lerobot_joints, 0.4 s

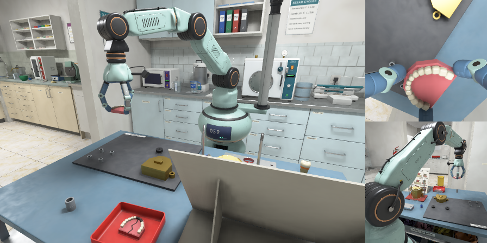R joints 21 42 55 1 78 -24, 590 -231 1099, 0 -2 -100, 100 4 0, 60, tips 0 -33 146, 36 20 146, -34 19 147. Torso joints 309. Base. Camera 1071 222 1262, -86 -39 -32, -41 91 0
{"j1.pos": 21.3, "j2.pos": 41.9, "j3.pos": 55.1, "j4.pos": 1.1, "j5.pos": 77.8, "j6.pos": -23.7, "grip.pos": 42, "thumb_x.pos": 0.0, "thumb_y.pos": -33.3, "thumb_z.pos": 145.5, "index_x.pos": 36.4, "index_y.pos": 20.5, "index_z.pos": 146.3, "middle_x.pos": -33.7, "middle_y.pos": 19.3, "middle_z.pos": 146.7, "t1.pos": 308.5, "forward.pos": 0.0, "left.pos": 0.0, "turn_left.pos": 0.0}

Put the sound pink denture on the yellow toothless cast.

{"j1.pos": 13.1, "j2.pos": 40.1, "j3.pos": 51.8, "j4.pos": 0.6, "j5.pos": 83.1, "j6.pos": -15.2, "grip.pos": 32, "thumb_x.pos": 0.0, "thumb_y.pos": -30.6, "thumb_z.pos": 144.9, "index_x.pos": 23.4, "index_y.pos": 18.5, "index_z.pos": 144.4, "middle_x.pos": -20.9, "middle_y.pos": 16.7, "middle_z.pos": 143.7, "t1.pos": 308.5, "forward.pos": 0.1, "left.pos": 0.0, "turn_left.pos": 0.0}
